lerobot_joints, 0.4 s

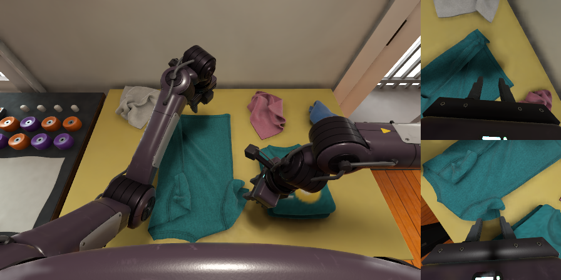R joints 92 59 -112 140 -56 -21 104, 322 -114 881, 17 29 -94, 86 -51 0, 39. L joints 35 -9 -18 79 -22 -102 91, 610 38 910, 26 6 -97, 74 -65 16, 35. Torso joints 720. Base. Head 0 56. Camera 127 -1 1418, 55 0 -83, 0 -100 0
{"right_j1.pos": 91.9, "right_j2.pos": 59.2, "right_j3.pos": -111.7, "right_j4.pos": 140.2, "right_j5.pos": -56.2, "right_j6.pos": -20.6, "right_j7.pos": 103.5, "right_grip.pos": 35, "left_j1.pos": 34.5, "left_j2.pos": -8.6, "left_j3.pos": -18.3, "left_j4.pos": 79.2, "left_j5.pos": -22.1, "left_j6.pos": -102.2, "left_j7.pos": 91.2, "left_grip.pos": 32, "t1.pos": 719.8, "forward.pos": 0.0, "left.pos": 0.0, "turn_left.pos": 0.0, "pan.pos": 0.0, "tilt.pos": 56.1}

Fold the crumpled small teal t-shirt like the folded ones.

{"right_j1.pos": 91.9, "right_j2.pos": 60.2, "right_j3.pos": -111.9, "right_j4.pos": 140.5, "right_j5.pos": -56.0, "right_j6.pos": -20.6, "right_j7.pos": 102.8, "right_grip.pos": 35, "left_j1.pos": 34.6, "left_j2.pos": -8.7, "left_j3.pos": -18.9, "left_j4.pos": 79.2, "left_j5.pos": -22.0, "left_j6.pos": -102.4, "left_j7.pos": 91.5, "left_grip.pos": 32, "t1.pos": 719.8, "forward.pos": 0.1, "left.pos": 0.9, "turn_left.pos": 0.0, "pan.pos": 0.0, "tilt.pos": 56.1}
